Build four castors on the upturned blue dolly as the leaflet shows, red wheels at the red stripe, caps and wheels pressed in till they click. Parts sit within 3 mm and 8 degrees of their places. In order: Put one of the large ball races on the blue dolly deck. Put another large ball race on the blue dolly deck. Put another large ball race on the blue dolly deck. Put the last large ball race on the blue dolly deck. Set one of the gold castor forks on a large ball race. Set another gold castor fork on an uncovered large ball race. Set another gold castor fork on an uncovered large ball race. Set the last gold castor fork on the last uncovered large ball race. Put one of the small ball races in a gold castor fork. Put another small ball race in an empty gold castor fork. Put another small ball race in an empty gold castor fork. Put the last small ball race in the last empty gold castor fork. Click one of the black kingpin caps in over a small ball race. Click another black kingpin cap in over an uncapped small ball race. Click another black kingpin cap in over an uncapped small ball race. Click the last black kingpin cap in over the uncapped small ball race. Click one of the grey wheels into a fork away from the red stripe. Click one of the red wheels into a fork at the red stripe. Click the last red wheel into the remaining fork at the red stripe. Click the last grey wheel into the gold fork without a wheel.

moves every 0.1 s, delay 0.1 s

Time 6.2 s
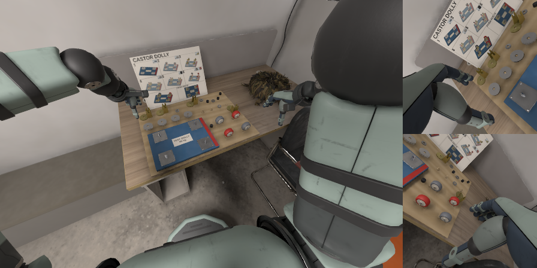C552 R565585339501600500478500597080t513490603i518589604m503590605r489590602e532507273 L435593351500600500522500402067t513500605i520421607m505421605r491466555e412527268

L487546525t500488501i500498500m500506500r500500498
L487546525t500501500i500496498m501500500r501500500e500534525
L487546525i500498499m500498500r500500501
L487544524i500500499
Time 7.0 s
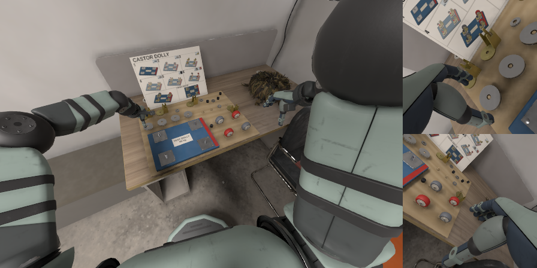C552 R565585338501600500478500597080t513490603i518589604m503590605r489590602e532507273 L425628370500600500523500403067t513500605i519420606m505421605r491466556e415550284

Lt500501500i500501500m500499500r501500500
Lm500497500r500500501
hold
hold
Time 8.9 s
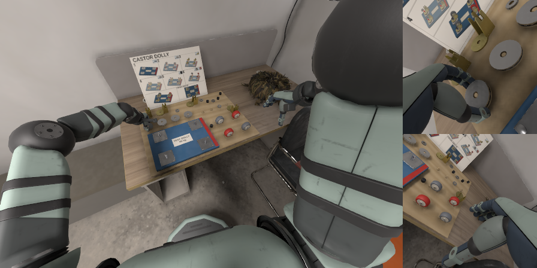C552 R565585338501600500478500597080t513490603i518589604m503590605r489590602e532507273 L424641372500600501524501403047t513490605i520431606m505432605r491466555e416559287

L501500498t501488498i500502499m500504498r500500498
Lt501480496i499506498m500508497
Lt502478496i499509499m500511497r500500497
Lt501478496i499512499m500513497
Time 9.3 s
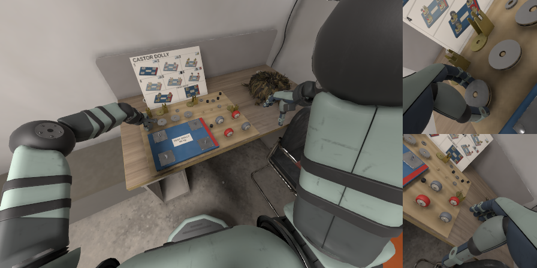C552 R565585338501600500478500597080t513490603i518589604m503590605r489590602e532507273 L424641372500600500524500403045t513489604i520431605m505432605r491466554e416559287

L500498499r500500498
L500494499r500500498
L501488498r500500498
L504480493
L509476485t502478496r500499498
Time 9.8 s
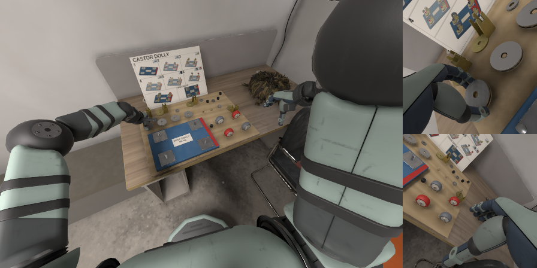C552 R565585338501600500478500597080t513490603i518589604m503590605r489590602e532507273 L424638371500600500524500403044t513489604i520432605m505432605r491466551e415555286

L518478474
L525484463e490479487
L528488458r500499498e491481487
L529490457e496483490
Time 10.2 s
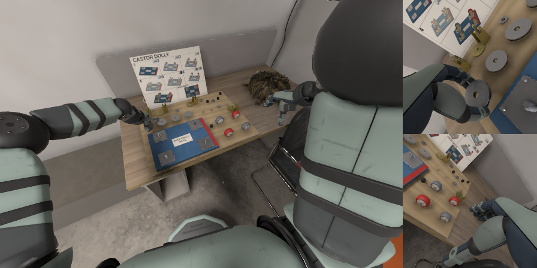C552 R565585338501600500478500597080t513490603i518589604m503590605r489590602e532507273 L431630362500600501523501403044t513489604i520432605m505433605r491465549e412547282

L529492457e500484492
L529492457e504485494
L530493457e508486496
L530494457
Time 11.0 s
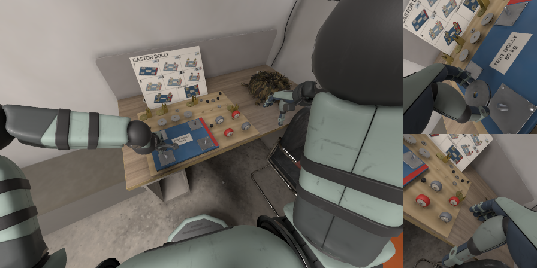C552 R564585339500600500478500597080t513490603i518589604m503590605r489590602e531507273 L455625327500600501523501403044t513489605i520432605m505433605r491464547e417534277

L505505492
L502501497
L500499499
hold
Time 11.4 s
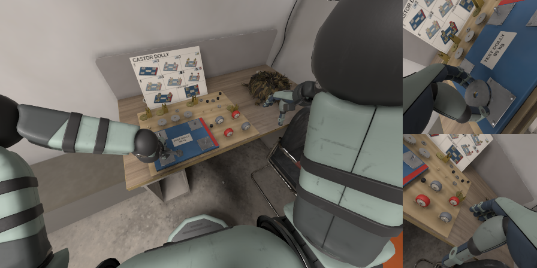C552 R564585339501600500478500597080t513490603i518589604m503590605r489590602e531507273 L458627322500600501523501403044t513489605i520432605m505433605r491464547e421534279

L500500499
L499503499500499500500
L499507500
L499510500
L500511499
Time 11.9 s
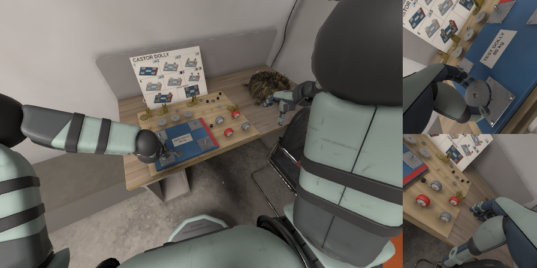C552 R564585339501600500478500597080t513490603i518589604m503590605r489590602e531507273 L458629322500600501524501403044t513489605i520432605m505433605r491464547e421535280

L500512498
L500512499
L500511499
L500510499
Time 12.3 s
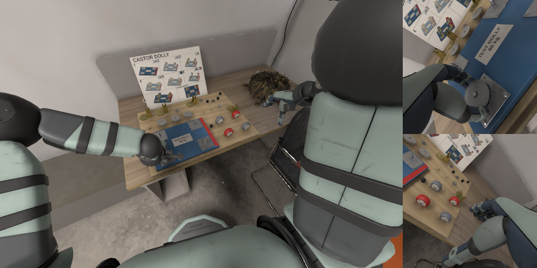C552 R564585339501600500478500597080t513490603i518589604m503590605r489590602e531507273 L458634322500600501524501403044t513489605i520432605m505433605r491464547e422538282

hold
L500501499
hold
hold
Lt501488499i499505500m500506499
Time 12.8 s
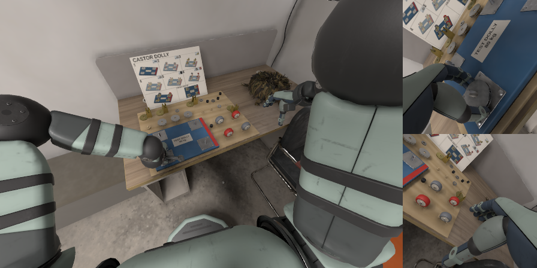C552 R564585339500600500478500597080t513490603i518589604m503590605r489590602e531507273 L458637323500600501524501403045t513490605i520432606m505432605r491464547e423540283

Lt500499500i500501500m500501500
Lt500501500i500499500m500499500
L499500499
Lt500500499i500499500m500499500
L500498499t500501500i500499500m500499500
L500490499t500505500i500495500m500495500e495497497
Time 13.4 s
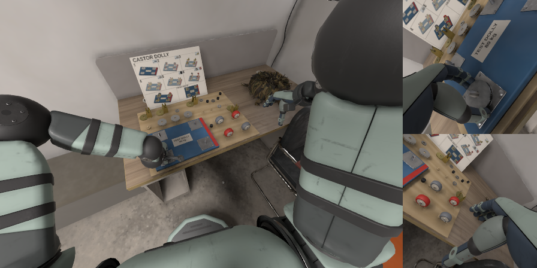C552 R564585339500600500478500597080t513490603i518589604m503590605r489590602e531507273 L458637323500600501524501403048t513491604i520430605m505431605r491464547e423540283

L500480499t500508500i500493500m500493500r500501504
L500468499t500505500i500495500r500502505
L500460499t500502500i500499500m500497500r500502506
L500457499r500501504
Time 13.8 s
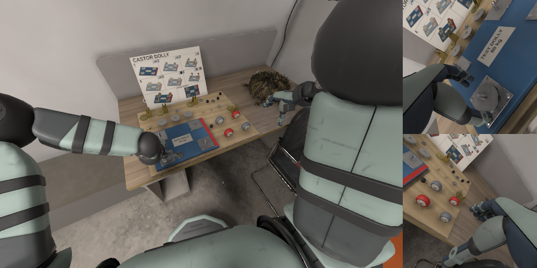C552 R565585339501600500478500597080t513490603i518589604m503590605r489590602e531507273 L458627323500600501524501403061t513498604i520424606m505424605r491466551e420532277

L500459499t500499500r500500503
L500468499
L500478499
L500489500
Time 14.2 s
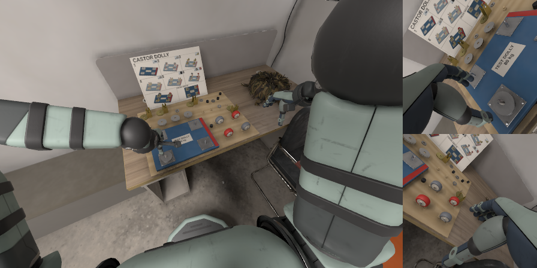C552 R564585339500600500478500597080t513490603i518589604m503590605r489590602e531507273 L458612323500600501524501403060t513497604i520425606m505424605r491466555e419524270

L500496500
hold
hold
B501499499
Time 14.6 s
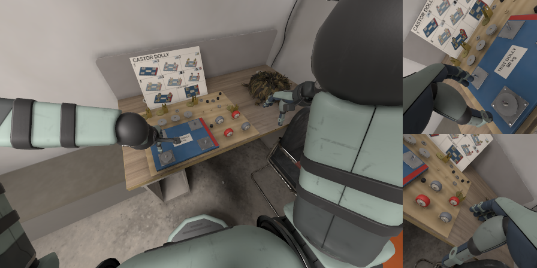C552 R564585339501600500478500597080t513490603i518589604m503590605r489590602e531507273 L458610323500600501524501403060t513497604i520425606m505424605r491466555e419524269

B505493494
B514482484
B523469474
B530460467
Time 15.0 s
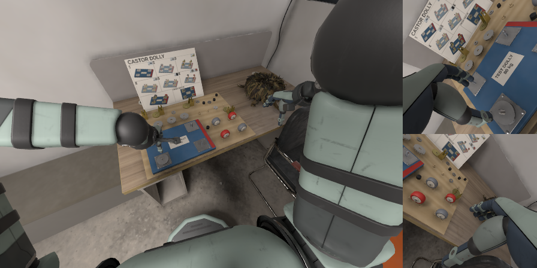C552 R565584339501600501478499597080t513490603i518589604m503590605r489590602e531508274 L459610324501600501524501403060t513497604i520425606m505424605r491466555e419524269

B532457464
B530459466
B525466472
B517477481
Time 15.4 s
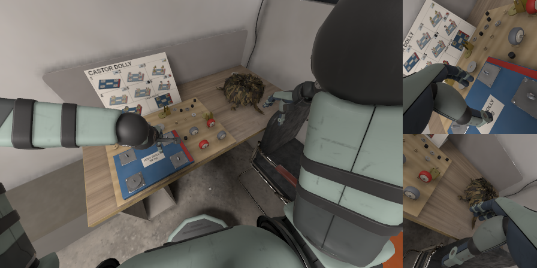C552 R564586338500600500478500597080t513490603i518589604m503590605r489590602e528507270 L458610322500600500524500403060t513497604i520425606m505424605r491466555e416524265

B507491491
hold
hold
hold
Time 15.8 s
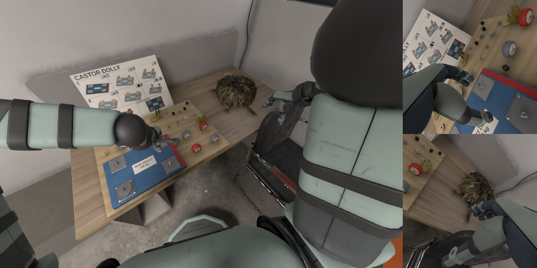C552 R564585338501600501478499597080t513490603i518589604m503590605r489590602e531507273 L458610322500600501524501403060t513497604i520425606m505424605r491466555e419524270

hold
hold
hold
hold
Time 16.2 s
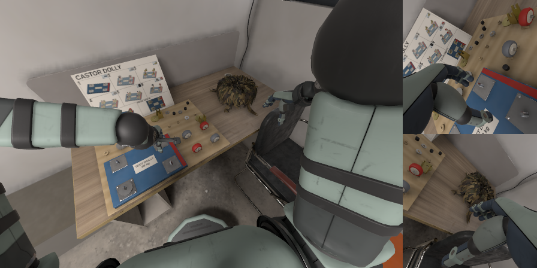C552 R564586339500600500478500597080t513490603i518589604m503590605r489590602e531507273 L458610323500600501524501403060t513497604i520425606m505424605r491466555e418524269

hold
hold
L494503504500499500500t500502500i500498500m500498500
L486507509500498500500t500503500i500497500m500497500
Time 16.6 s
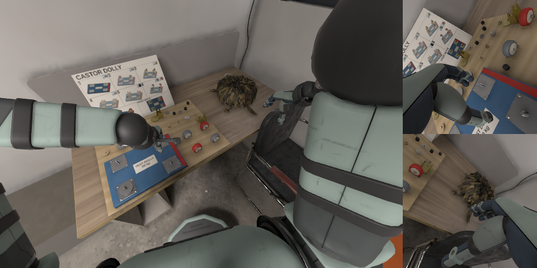C552 R564585339500600500478500597080t513490603i518589604m503590605r489590602e531507273 L457610324500600501524501403061t513497604i520424606m505424605r491466555e418524270

L477511514500496500500
L470514519500494500500
L466516522500493500500
L464518524501492500500
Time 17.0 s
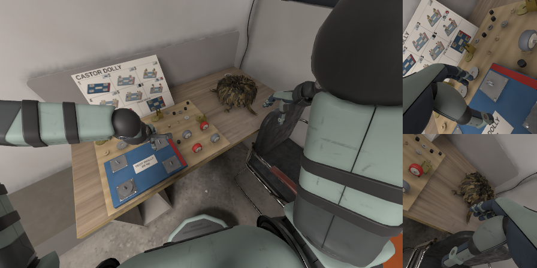C552 R564585339501600500478500597080t513490603i518589604m503590605r489590602e531507273 L447615330500600500531500405066t513500604i520422606m505421605r491466555e414528271

L463518525501491500500
L462518525501490500500
L462518525500490500500
L463518524500491500500
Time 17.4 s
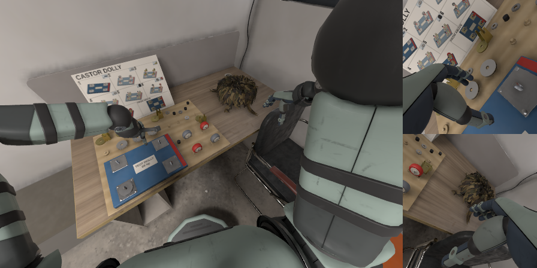C552 R565585339501600500478500597080t513490603i518589604m503590605r489590602e532507273 L431624342500600501544501410066t513500604i520422606m505421605r491466555e410536274

L467516522501493500500
L471513519501494501500e496519508
L478509514501496501500
L486506509501498500500
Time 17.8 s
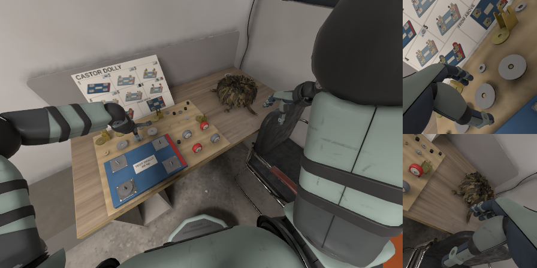C552 R565585338501600500478500597080t513490603i518589604m503590605r489590602e532507273 L417631351500600500553501415066t513500604i520422606m505421605r491466555e407545278

L493503504500499500500
L498501501500499500500
hold
L501499499
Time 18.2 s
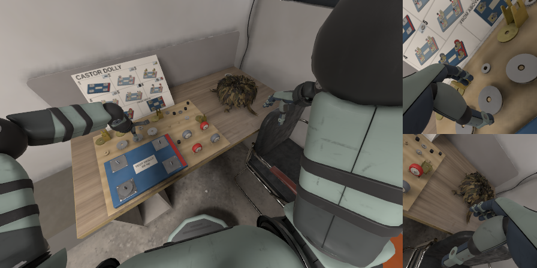C552 R565585338501600500478500597080t513490603i518589604m503590605r489590602e532507273 L414632353500600500554501416066t513500604i520422606m505421605r491466555e407546279

hold
hold
L501505498t500497500i500502500m500504500
L502511497t500496500i500501500m500502500
L502515498t500489500i500504500m500505500r500500499
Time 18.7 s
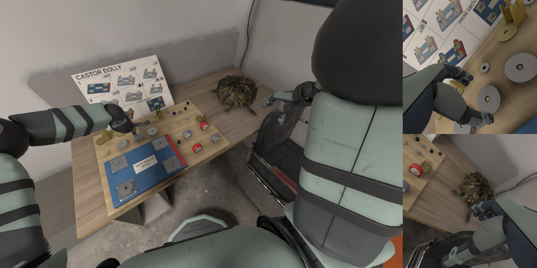C552 R565585339501600500478500597080t513490603i518589604m503590605r489590602e532507273 L415634353500600501554501416062t513498604i520423606m505424605r491466555e407548279

L501515499t500498500i500501500m500502500r500500501
L500514499t500497500i500504500m500505500
L500511499t500496500i500507500m500507500r500500501
L500506499t500492500i500510500m500510500
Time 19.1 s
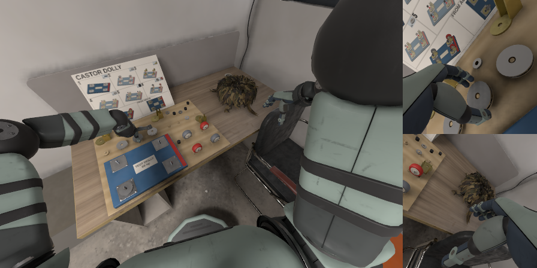C552 R565585338501600500478500597080t513490603i518589604m503590605r489590602e532507273 L415640353500600500554500416054t513493604i520426606m505428605r491466556e408550280

L500501499t500489500i500511500m500511500
Lt500498500i500500499m500501500
Lt501489499i499502500m500503499r500500498
Lt501480497i499506499m500507498
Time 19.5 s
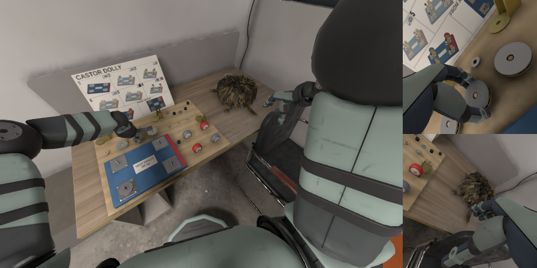C552 R565585338501600500478500597080t513490603i518589604m503590605r489590602e532507273 L415641353500600501554501416047t513491605i520431605m505432606r491466555e408551281

L500500499t501477496i499509499m500510497r500500497
Lt501479496i499510499
L500499499t501477496i499512499m500513497r500500498
L500495499r500500498
L501490499r500500498
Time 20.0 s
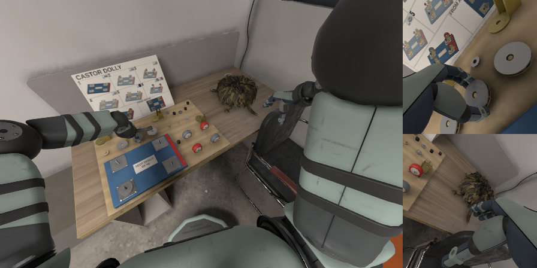C552 R565585339501600500478500597080t513490603i518589604m503590605r489590602e532507273 L415641352500600501554501416045t513489605i520432605m505432605r491466552e408552281

L506484498
L514481495m500512497r500500498
L526482491
L537485488
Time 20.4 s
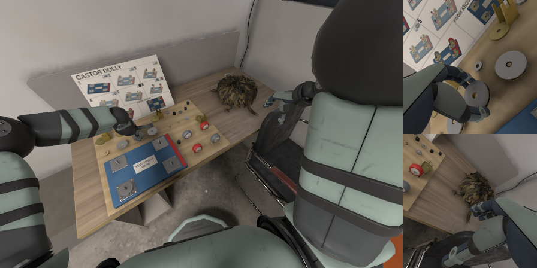C552 R565585338501600500478500597080t513490603i518589604m503590605r489590602e532507273 L421634351500600501554501416045t513489605i520432606m505432605r491466549e410546280

L542487487r500499498
L543488486
L540489487
L534491488e519496506
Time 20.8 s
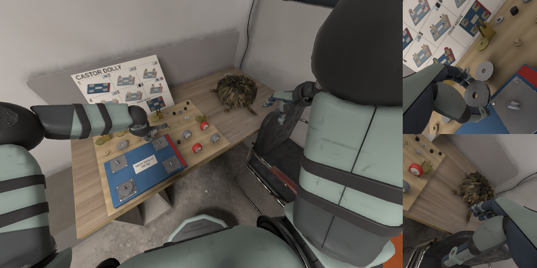C552 R564585338501600500478500597080t513490603i518589604m503590605r489590602e531507273 L439629345500600501554501416045t513489605i520432606m505432605r491465548e419541282

L525494491r500499499
L517496494
L509497497
hold
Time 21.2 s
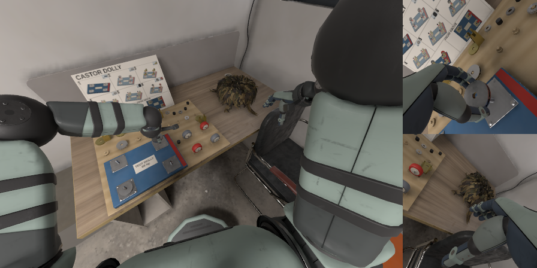C552 R564585339501600500478500597080t513490603i518589604m503590605r489590602e531507273 L447627343500600501554501416045t513489605i520432606m505432605r491464547e424540284

hold
hold
L499503499
L498507499
L499510499
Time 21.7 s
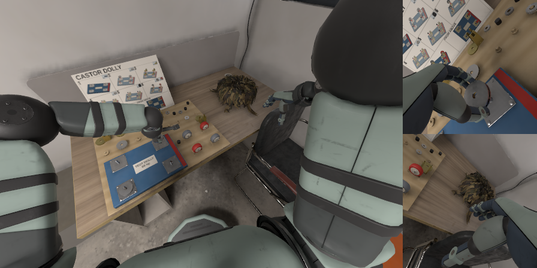C552 R564585339500600500478500597080t513490603i518589604m503590605r489590602e531507273 L447629343500600501554501416045t513489605i520432606m505432605r491464547e424541284

L499512499
L500513499
L500512499
L499512499
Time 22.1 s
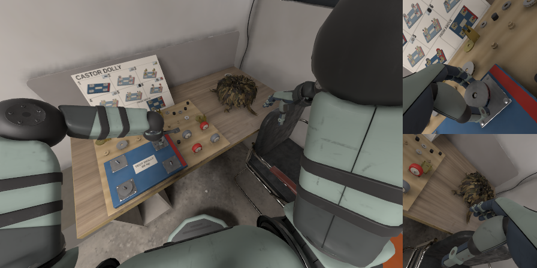C552 R564585339500600500478500597080t513490603i518589604m503590605r489590602e531507273 L447634343500600501554501416045t513490605i520433606m505432605r491464547e425544286

L499510499
L499506499
hold
hold
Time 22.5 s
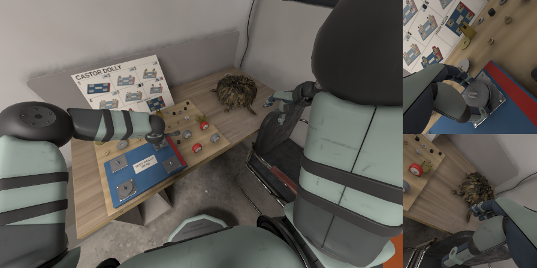C552 R564585339500600500478500597080t513490603i518589604m503590605r489590602e531507273 L447637343500600501554501416045t513490605i520433606m505432605r491464547e425546287

Lt502482497i499508499m500509498
L499500499500501500500t500494500i500503500m500503500
Lt500501500i500499500m500499500
hold
Li500499500m500499500
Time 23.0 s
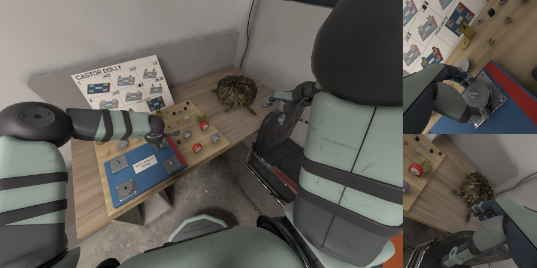C552 R564585339500600500478500597080t513490603i518589604m503590605r489590602e531507273 L446637343500600501554501416048t513492605i521432606m505431605r491464547e425546287

L500498499t499500500i500498500m500499500
L500491499t500502500i500496500m500496500
L499483501t500506500i499493500m500493500r500501502
L494478508r500502505
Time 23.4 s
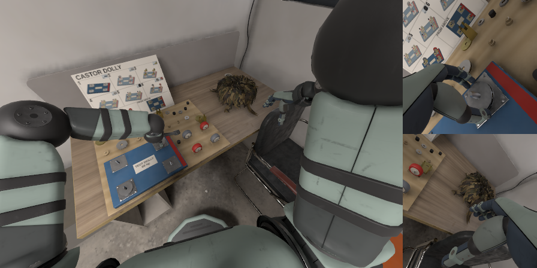C552 R565585339501600500478500597080t513490603i518589604m503590605r489590602e531507273 L447635343500600500554501416052t513493605i521429606m505429605r491464547e425545286

L487478517500499500500t500501500i500498500m500499500r500502506
L479486527t500502500i500498500m500497500
L474495534t500503500i500497500m500497500r500500504
L475502533
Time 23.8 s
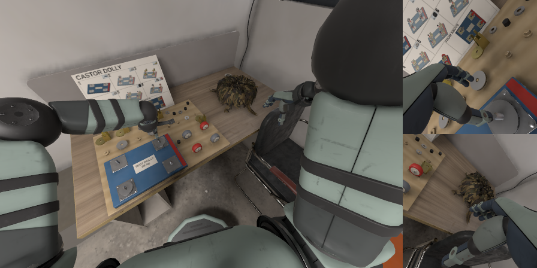C552 R564585339500600500478500597080t513490603i518589604m503590605r489590602e531507273 L440628352500600500554500416061t513498605i520424606m505424605r491466553e423542285

L479505528m500498500
L486508518
L492509509
L497505503
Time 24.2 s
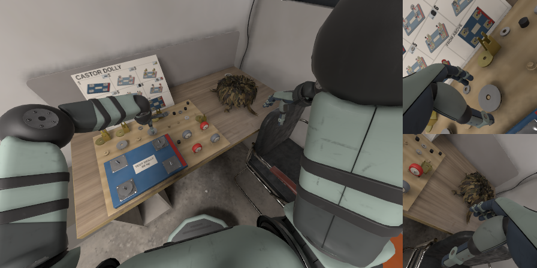C552 R565585338501600500478500597080t513490603i518589604m503590605r489590602e531507273 L432631363500600500554500416066t513500605i520422606m505421605r491466555e424549287

hold
hold
L500506499t500499500m500502500
L500512499t500496500i500503500m500503500e498512503
